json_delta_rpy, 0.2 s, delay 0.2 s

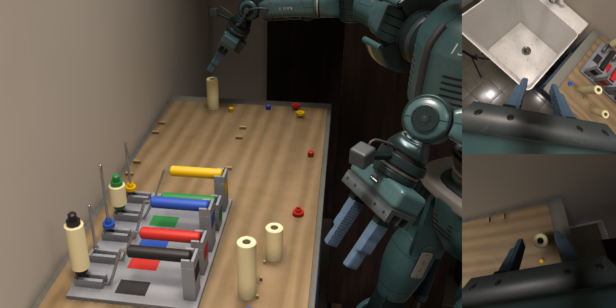R 303 -795 155, 47 -28 -83, -50 -87 1, 58. L 479 298 283, 54 0 -84, 0 -100 0, 44. Base. Camera 852 896 807, -29 -83 -48, -94 34 -2

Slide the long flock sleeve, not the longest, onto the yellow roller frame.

{"right": {"position": {"x": 3.1, "y": -2.2, "z": -18.0}, "rotation": {"roll": 0.7, "pitch": -0.1, "yaw": 0.0}}}
